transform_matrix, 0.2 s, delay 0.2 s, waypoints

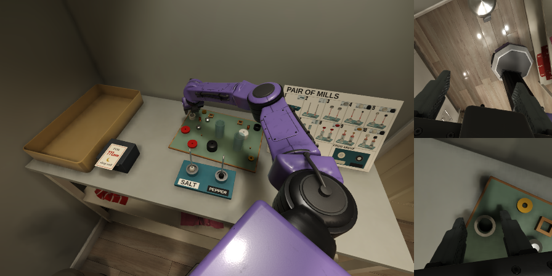R 683 -488 62, 42 -21 -88, -44 -90 0, 50. L 364 434 458, 0 0 -100, 0 -100 0, 94. Base. Head -43 50. Camera 106 -53 682, 47 -45 -76, -69 -73 0
right matrix: 0.791 -0.445 0.420 0.683 -0.392 -0.896 -0.210 -0.488 0.470 0.001 -0.883 0.062; gripper: 0.050
left matrix: 1.000 0.000 0.000 0.364 0.000 -1.000 0.000 0.434 0.000 0.000 -1.000 0.458; gripper: 0.094
base: 0.000 0.000 0.000
head: -0.755 0.864

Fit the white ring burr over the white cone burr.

right matrix: 0.783 -0.454 0.426 0.684 -0.402 -0.891 -0.212 -0.487 0.475 -0.005 -0.880 0.034
head: -0.751 0.863
